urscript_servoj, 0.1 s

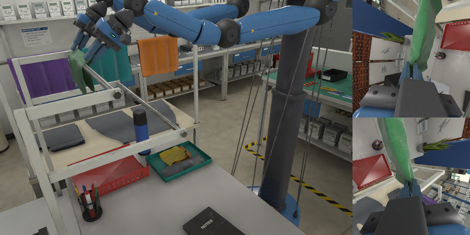R joints 1 75 46 1 -82 -91, 873 -224 654, 64 0 -77, 77 1 64, 10. L joints -17 75 42 2 -70 -78, 867 -29 653, 70 -25 -67, -70 -1 -72, 11. Torso joints 844. Base. Camera 1033 823 834, -43 -78 -45, -86 50 -5
servoj([0.0140, 1.3150, 0.8082, 0.0140, -1.4296, -1.5937]) # right
rq_move(229) # right
servoj([-0.2915, 1.3150, 0.7307, 0.0406, -1.2150, -1.3698]) # left
rq_move(226) # left
set_torso([0.844])
set_base([0.000, 0.000, 0.0000])

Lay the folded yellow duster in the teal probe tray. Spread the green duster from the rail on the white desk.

servoj([0.0147, 1.3124, 0.8193, 0.0144, -1.4384, -1.5942]) # right
rq_move(242) # right
servoj([-0.2919, 1.3081, 0.7492, 0.0400, -1.2270, -1.3690]) # left
rq_move(239) # left
set_base([0.000, 0.000, 0.0002])
